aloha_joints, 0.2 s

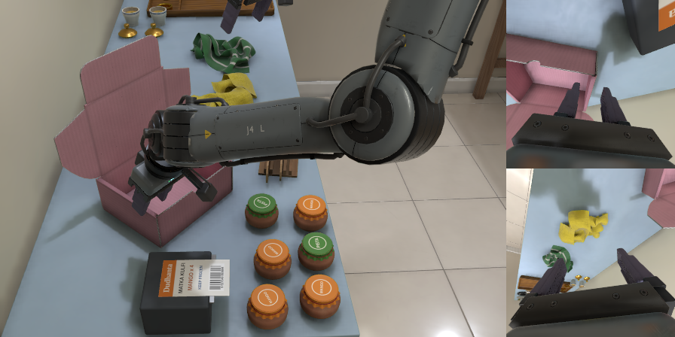R joints -19 35 -22 125 -4 -82 76, 349 -273 283, 35 -21 -91, 58 81 3, 94. L joints 9 26 -37 77 -27 -38 34, 464 170 117, 36 -23 -90, 53 85 0, 40. Torso joints 748. Base. Camera 203 832 754, 8 -77 -63, -99 -11 1
[0.159, 0.453, -0.649, 1.341, -0.478, -0.658, 0.585, 0.43, -0.328, 0.609, -0.376, 2.178, -0.065, -1.440, 1.324, 1.00, 0.748, 0.000, 0.000, 0.000]

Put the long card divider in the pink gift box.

[0.165, 0.446, -0.654, 1.322, -0.470, -0.649, 0.577, 0.43, -0.328, 0.608, -0.374, 2.179, -0.065, -1.440, 1.323, 1.00, 0.748, 0.000, 0.000, 0.000]
